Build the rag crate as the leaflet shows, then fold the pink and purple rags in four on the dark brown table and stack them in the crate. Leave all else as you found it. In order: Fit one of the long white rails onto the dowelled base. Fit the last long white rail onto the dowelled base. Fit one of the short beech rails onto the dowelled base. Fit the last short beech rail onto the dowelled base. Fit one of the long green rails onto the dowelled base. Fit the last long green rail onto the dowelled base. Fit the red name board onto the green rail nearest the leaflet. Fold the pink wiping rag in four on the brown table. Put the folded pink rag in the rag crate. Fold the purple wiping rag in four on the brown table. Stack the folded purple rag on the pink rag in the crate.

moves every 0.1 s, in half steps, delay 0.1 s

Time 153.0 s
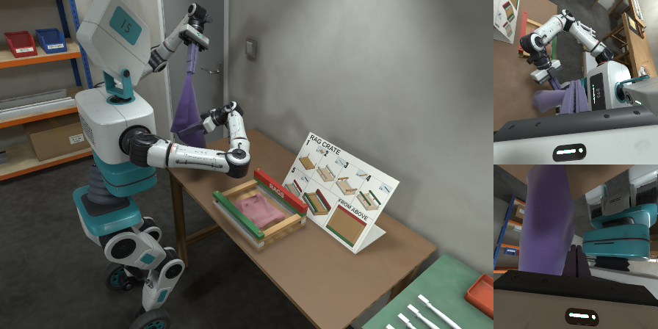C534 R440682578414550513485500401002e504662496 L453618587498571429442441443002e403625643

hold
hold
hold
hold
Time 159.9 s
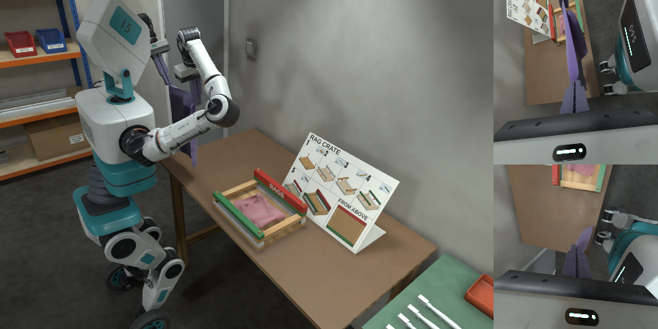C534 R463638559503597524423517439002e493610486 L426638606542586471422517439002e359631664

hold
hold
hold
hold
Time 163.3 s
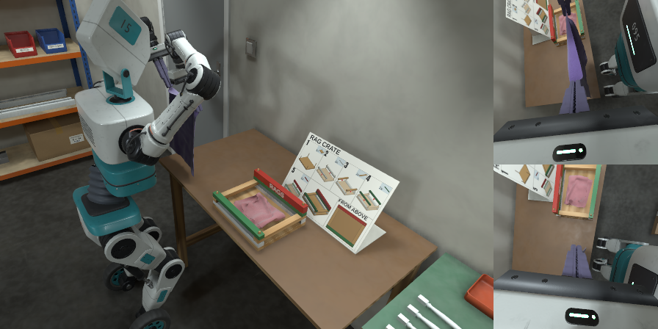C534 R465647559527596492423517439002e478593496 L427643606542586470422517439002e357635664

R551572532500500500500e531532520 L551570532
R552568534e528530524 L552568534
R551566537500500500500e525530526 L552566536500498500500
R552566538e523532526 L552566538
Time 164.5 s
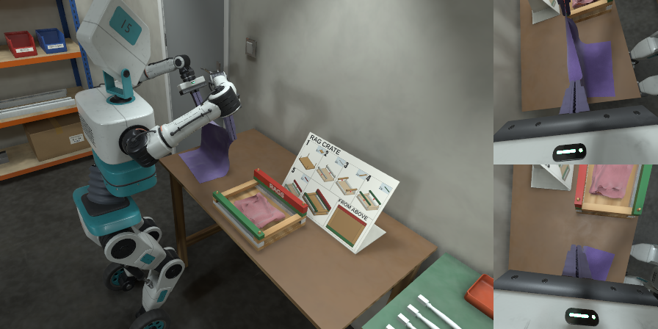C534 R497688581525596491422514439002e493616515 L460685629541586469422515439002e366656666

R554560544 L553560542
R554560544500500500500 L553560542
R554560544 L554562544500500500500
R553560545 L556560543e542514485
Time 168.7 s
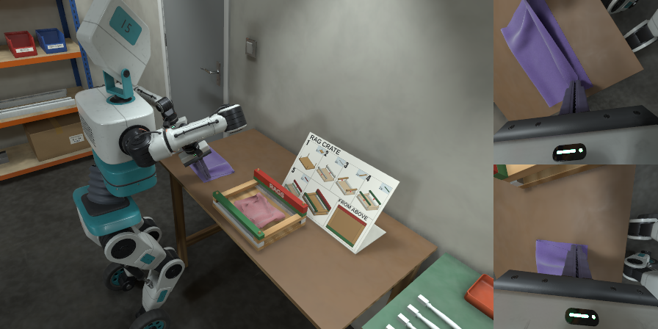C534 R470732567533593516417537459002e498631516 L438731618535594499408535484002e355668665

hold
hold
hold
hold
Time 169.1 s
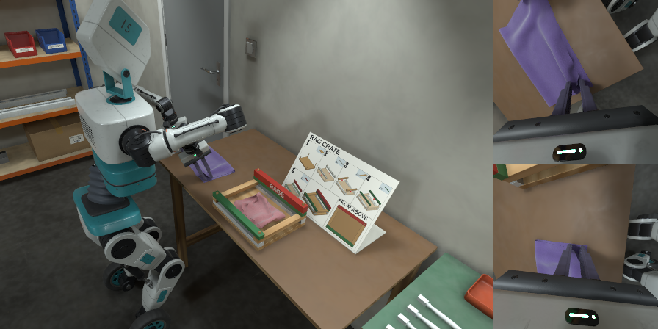C534 R470732567533593516417537459020e499631516 L438731619535594499408535484020e355668665

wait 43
R499498498 L497500499
R485488488 L478492496
R472474481 L461482494
R475456486 L466462495
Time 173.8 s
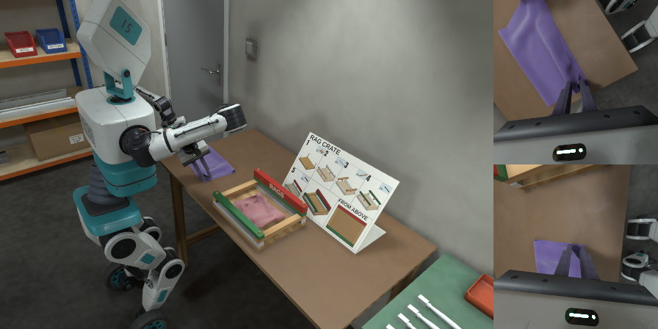C534 R469731566533593516417537459020e498630516 L436731618535594499408534484020e353668665

R488448495500498500504 L485450497499500503504
R497460499496488502500 L502452495500508504500
R500480500492476502508 L517462489501520506510
R501494502490468503500 L536478479501528511500
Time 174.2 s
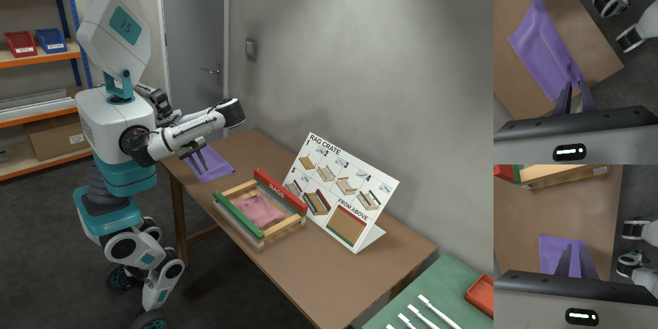C534 R466721564532593517419536453028e497624513 L432720617534594498406533488020e351663666

R502500504489466501504e502490483 L554490470502532512515
R502502504491464500500 L568498462502534512500
R501502502491464500505 L574502461503534510506
R501504502488464499500 L578502459503534510500
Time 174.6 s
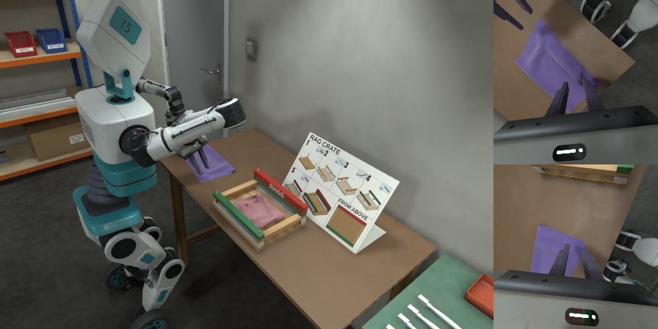C534 R466720565527595518432532434032e498623509 L443718611525597493404525508036e369662664

R502504504488464499504 L578502459505536509506
R502502504490464498500 L574502461506536508500
R503502501489464497505 L574502461506534508504
R503502501491464496500e496492500 L574506461506534508500
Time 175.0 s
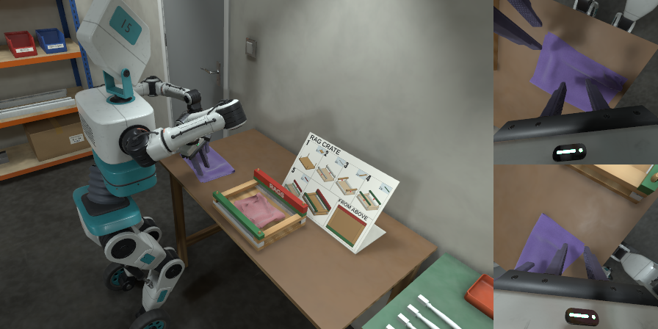C534 R466721565523596517456525414046e498623507 L461719601513599491409516538052e392661656

R504502503491464496504 L577506462506534508500
R504502503491464496500 L578506464508534507500
R502504504491464496500 L580506463510534506500
R502504504492464493500 L578508464511534503500
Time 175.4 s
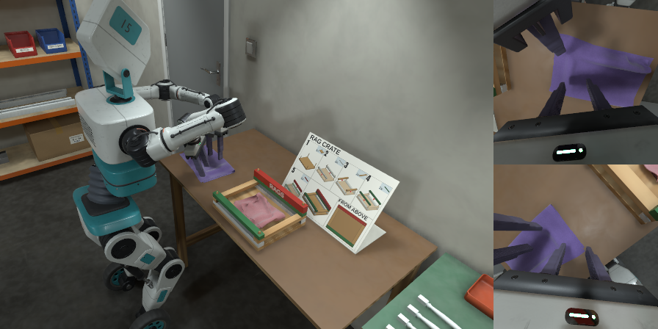C534 R467722566522596516483520404050e498621507 L478720592503600493421506561052e411659641

R504502503492464493500 L573508467511534503500
R504502503494464492500 L560514476511534503500
R504502503494464492505e494490505 L544516484511532503500
R504502503493464490500 L523512492507520501500
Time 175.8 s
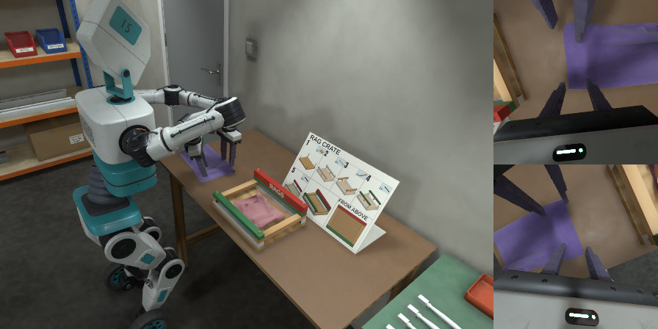C534 R467722567522596516507515401050e497621508 L491722586498600500437499578052e425657620

R505502504494464489500
R503504505495464491500
R504502503495464491497
R504502503497464490500 L501500502
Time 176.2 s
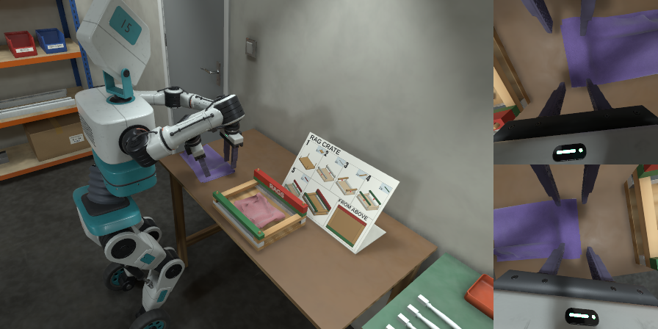C534 R468723568525595519538508408055e496620509 L494724585497600503444496583052e427657615

R502502504497466490500
R502502504499480494500
hold
R500500500500500500500
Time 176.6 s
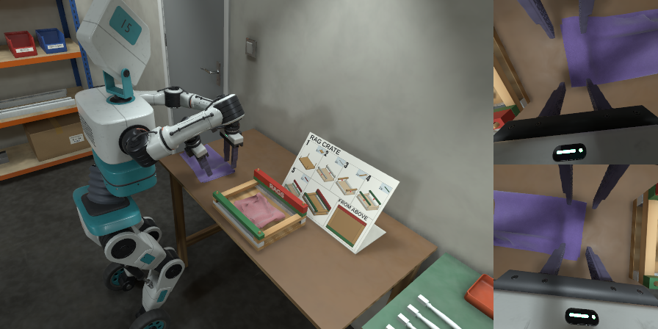C534 R469723568526594522556504417052e496619509 L494724585498600503444496583052e427657615

hold
R500500500
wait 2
R498524501 L488524495
R496548502 L478548489
R501552506e504530529 L485554492e492524511
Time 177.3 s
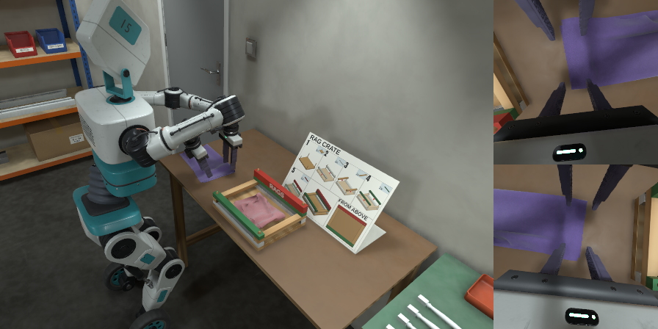C534 R469727568526594522556504417052e497620510 L492727584498600503444496583052e427658616

R506540508500500500490 L495544498499500498489e497514506
R505522506 L498526501e497512504
R502506504500500500479 L499510503498500501479
R500502504 L499502503
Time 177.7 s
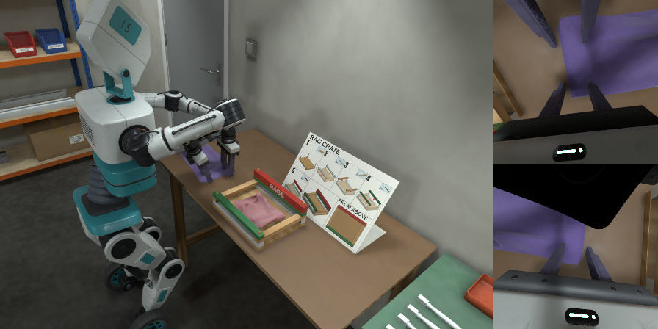C534 R469734569526594522556504417052e497626515 L491735584498600503444497583052e426662617

R499502503500500500470 L499502503500500500470
R498502501500500500500 L498502501
R498502501500500500490 L499502503500500500490
hold
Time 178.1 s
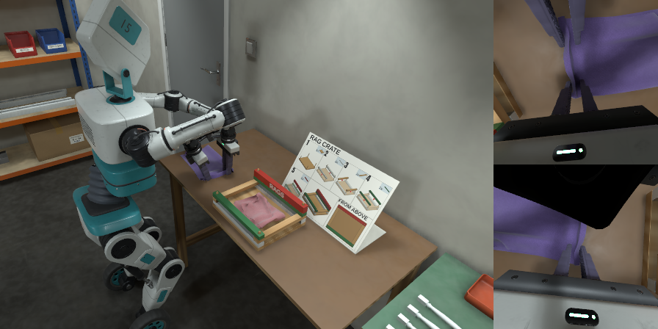C534 R469734570526594523556504417021e497626515 L490735584498600503444497583021e426662618

R498504501500500500494 L499502503500500500494
R498504501500500500494 L497502504500500500494
R496504502 L498504505
hold
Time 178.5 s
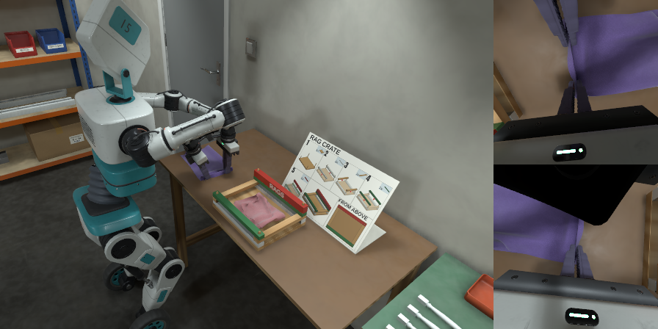C534 R469734570526594523556505417006e497626516 L490734585498600503444497583007e425662618

R498504501 L499504503
R498504501498500501490 L499504503
hold
hold
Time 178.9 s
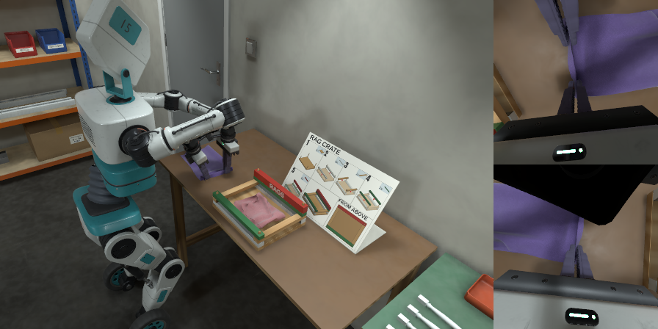C534 R469734571526594522556504417006e497626516 L490734585498600503444497583007e425662619

L499504503
hold
hold
hold
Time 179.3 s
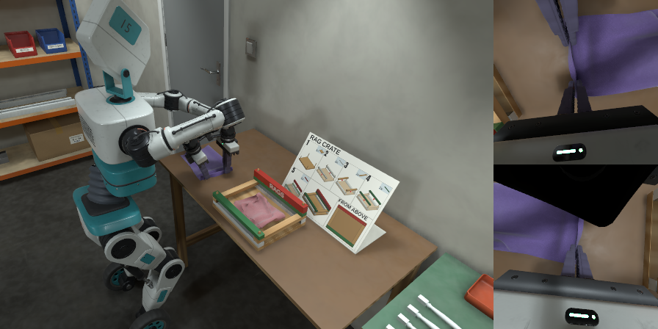C534 R469733571526594522556504417004e497626517 L490734585498600503444497583007e425662619

Re510518493
Re521544480
Re526562473
Re525570471
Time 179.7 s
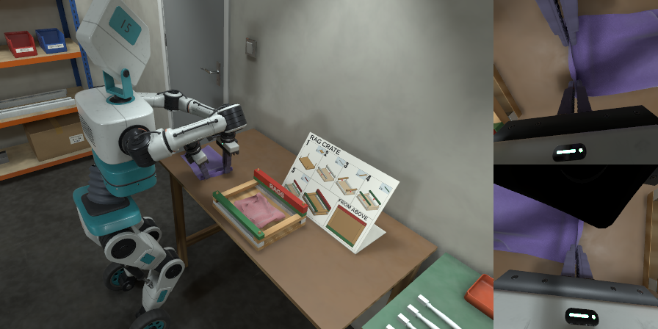C534 R469733571526594522556504417004e499630515 L490735585498600503444497583007e425662619

Re523574470
Re517570473
Re512570476
R498500501e507562483 L499500503
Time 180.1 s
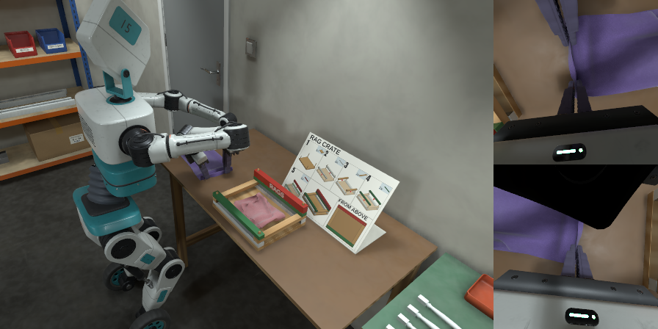C534 R469733571526594522556504417004e503644508 L490734585498600503444497583007e425662619

R494474505e502524499 L496474509497500499500
R490448514496500497500 L490448519494500497500
R481436528494500497500 L482434530493500495490
R473438539494500497500 L473438539493500495500
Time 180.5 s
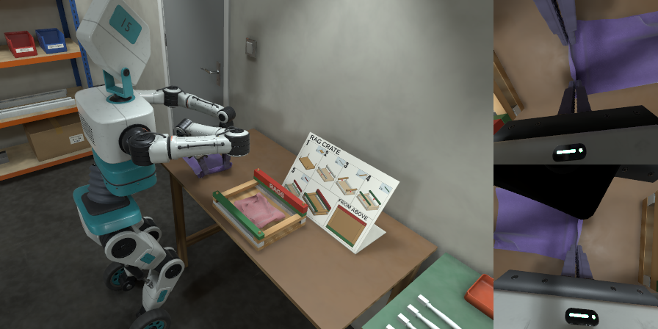C534 R467726573527594521556503417004e504649508 L488727588500600500444500583006e423660623

R470446550495500496500 L469448548491500496500
R464460557495500496500 L463460558491500496500
R458474562494500497500 L458472562491500496500
R457484565494498497500 L457484565491500496500
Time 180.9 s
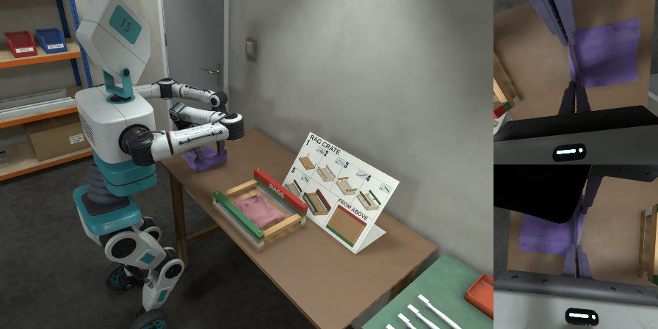C534 R460716584530594517555497417004e498643524 L481717599505600494444508583005e414656638

R457496565496498497500 L457498565492500497500e437506557
R457506565498500496500 L457508565492500497500e433508553
R456518563496500497500 L459518564493500495500e433512549
R458528562496500497500e443514564 L460526562493500495500
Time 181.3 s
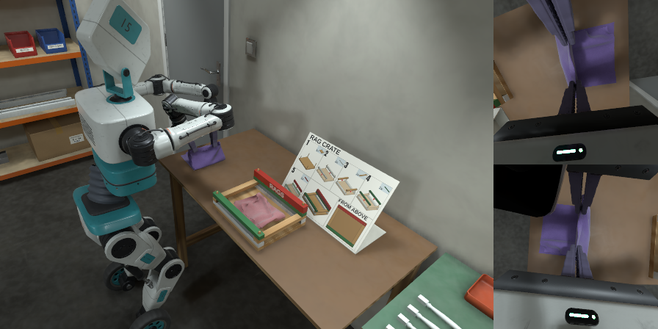C534 R450715599532594513556493417004e488642541 L472716613508599488445515582005e400658651

R462540556496498497500 L462538556493500495500
R466546552498498496500 L466546552493500495500
R471556544498500496500 L469556545493500495500
R478554536496500497500 L477552534494500497500
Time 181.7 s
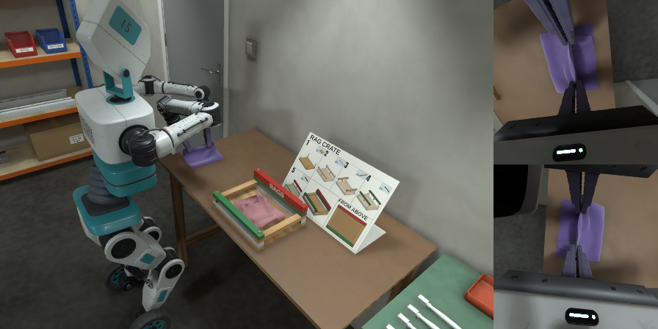C534 R442724611534593510555489418004e476646554 L464725625512598482446521581005e386662659

R488534520 L488534520
hold
hold
hold
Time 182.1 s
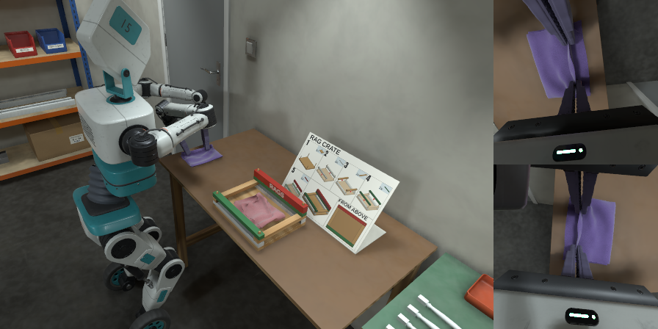C534 R440730614535593509555487418004e470651558 L461731629513597480446524581005e380666661

L500500500499500498500
R500500500500500500516 L500500500499500498515
hold
hold
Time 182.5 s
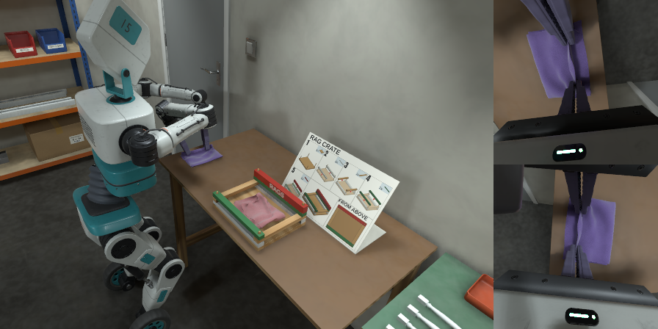C534 R440730614535593509555487418004e470651558 L461731629514597480446524581005e379666661

hold
hold
hold
R497500504 L497500504
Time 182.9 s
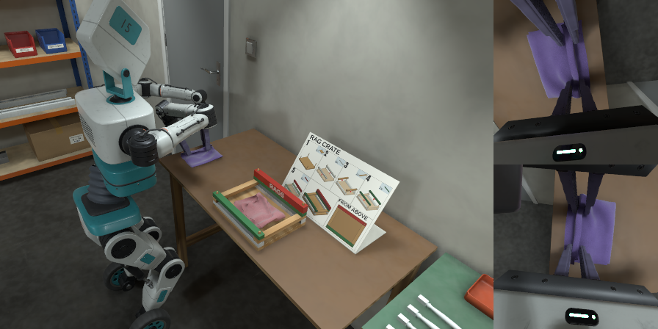C534 R440730614535593509555487418020e470651558 L461731629514597480446524581020e379666661

R486498521503500505500 L487500518
R473494539507500510500 L474496536
R473478539509500513500 L469488545
R485460528510500515508 L471478544498500501505
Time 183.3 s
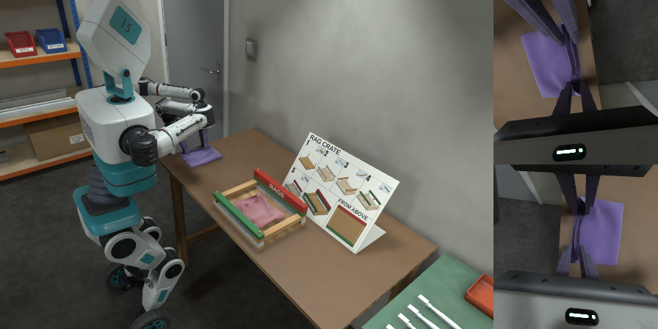C534 R437730619531594511556491417020e468651559 L458731633514597480446524581020e376666662

R510446506505498518500 L479466538501498502500
R532446483499496521517 L484454533501496502513
R558460463494496523500 L482434534505492504500
R576480451491496523525 L477420543506488508510
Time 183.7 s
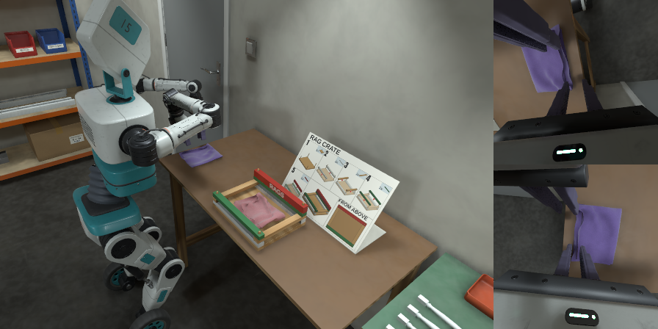C534 R440718619516598515558503418030e475648554 L453722643513597481444523579033e370663664

R584500445491496523500 L473414552506486508500
R584514445492496520507 L470418559506486508507
R577524449493498517500 L467428558505488506500
R565528457494498514500 L471440553505490504500
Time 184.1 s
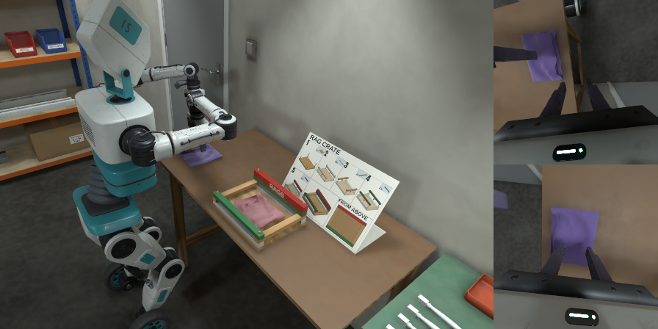C534 R458719608500600510559508420052e491650537 L447704654510599487435516574050e367655665

R538520473496498509500 L483464532504494503500e491474500
R513508491 L495488512
L498500501501500502500
hold
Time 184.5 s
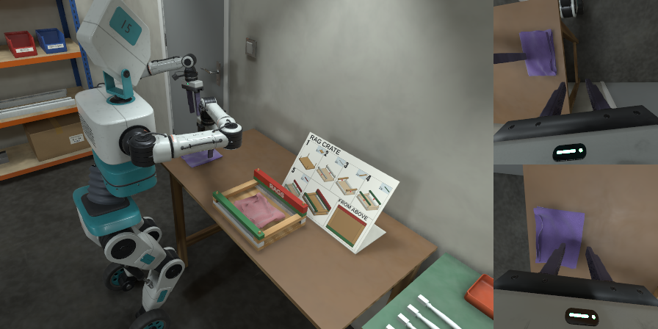C534 R465722603494600508560510420052e497654528 L444697660509599489432514572050e365650666

R500504500
R499520503
R496536505
R496542505
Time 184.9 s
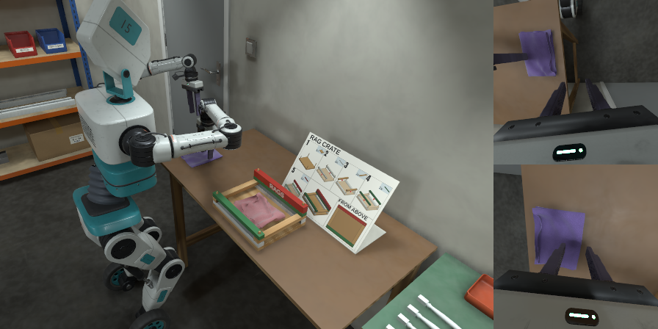C534 R465724603494600507560509420052e496655529 L444697660508599489432514572050e365650666

R496538505
R496534502
R496528502500500500490
R499518503
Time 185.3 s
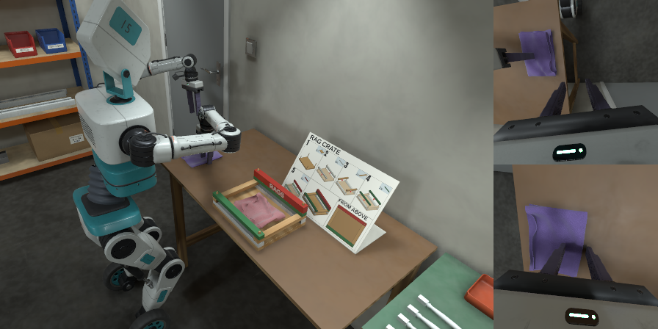C534 R464732604494600507560509420052e495659530 L444698660508599489432514572050e365650666

R499506503500500500479
R499502503
R497502504500500500468
hold
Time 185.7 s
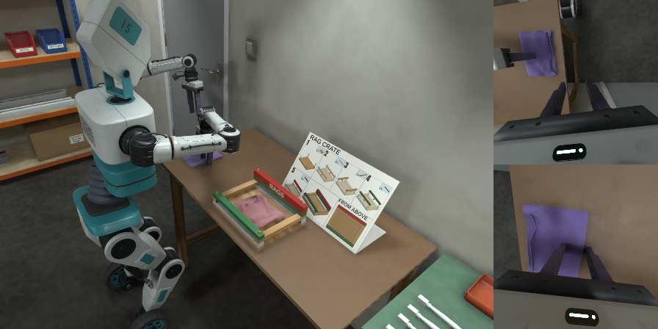C534 R463734604495600506559508420052e495660530 L444697660508599489432514572050e365650666

R497502504500500500469
hold
R499502503500500500493
R499500503500500500493
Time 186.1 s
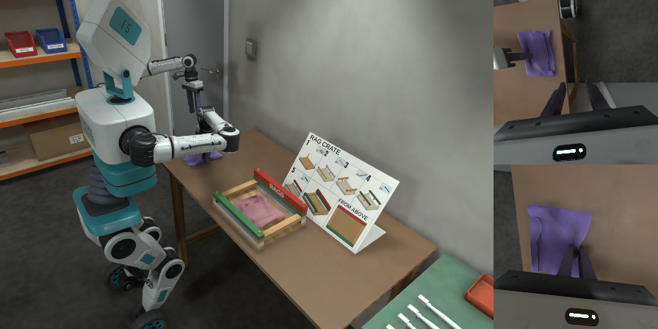C534 R463734605495600507559508420013e495660531 L444698660508599489432514572050e365650666

R499502503500500500494
R499502503500500500495
R499502503500500500495
hold
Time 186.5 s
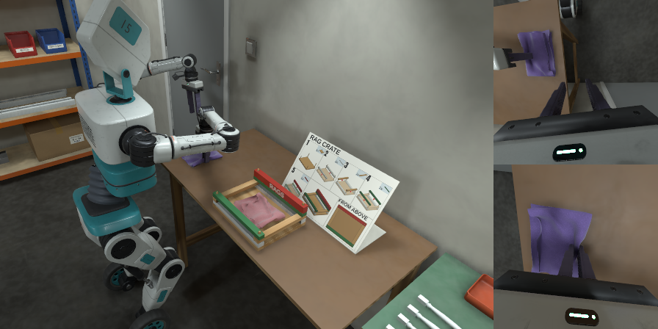C534 R463734605495600507559508420011e494660532 L444697660508599489432514572050e365650666

R498502501
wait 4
R496464502
R496426505
R499404503
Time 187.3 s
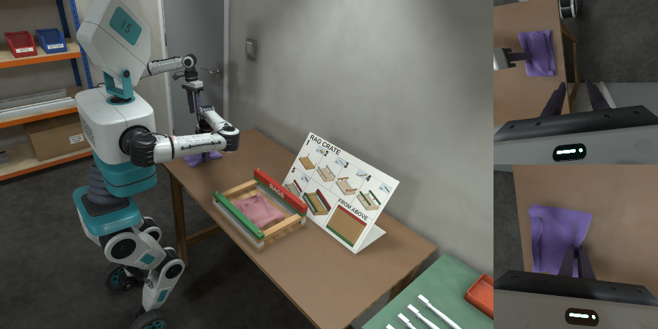C534 R462734605495600506559508420011e494659532 L444698660508599489432514572050e365650666

R501402497500502500500
R507402492500510500500
R511408487500520500500
R517416480500530500500
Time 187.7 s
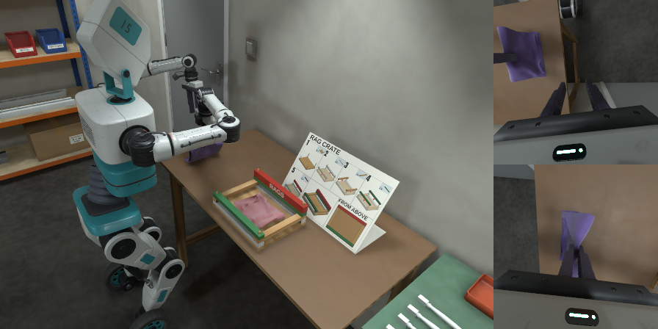C534 R463710605495600507557509418010e495648531 L444698660508599489432514572050e365650666

R521422475500534500500
R526428468501536502500
R532434463501536502500
R539440457502536499500
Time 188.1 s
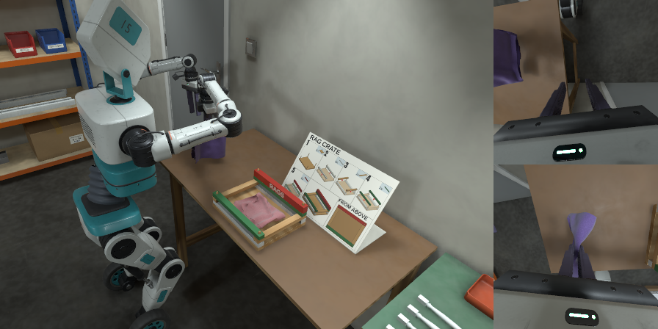C534 R467693600497600509535510407010e497639525 L444698660508599489432514572050e365650666

R544444450500536500500
R549450443500536500500
R554456438500536500500
R557464432500536500500
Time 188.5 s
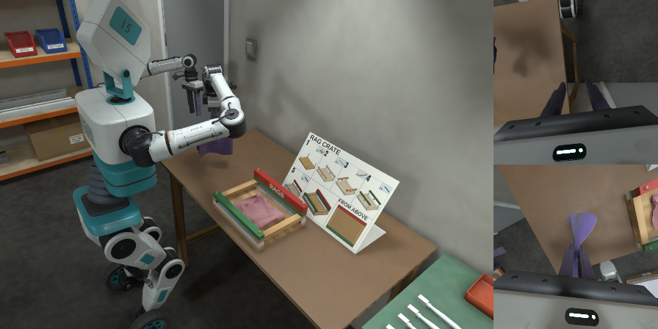C534 R476681589500599511508511401010e500634513 L444698660508599489432514572050e365650666

R561470427500534500500
R565476426500534500500
R567482425500532500500e500486419
R567488425499532498500e495482417
